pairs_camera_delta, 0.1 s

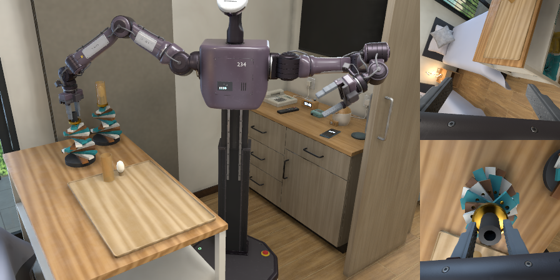R -657 -119 1983, 0 91 41, 48 -36 80, 39. L 396 -125 1437, -86 50 12, 39 49 78, 110. Base. Camera 951, 0 -91 -41

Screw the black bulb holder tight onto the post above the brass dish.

R: position x=+0 y=+0 z=+2 rotation rx=-0.3 ry=-23.8 rz=-10.4 | L: position x=+0 y=+0 z=+0 rotation rx=+0.1 ry=+0.0 rz=+0.0 | base forward=+0 left=+0 turn_left=+0.0
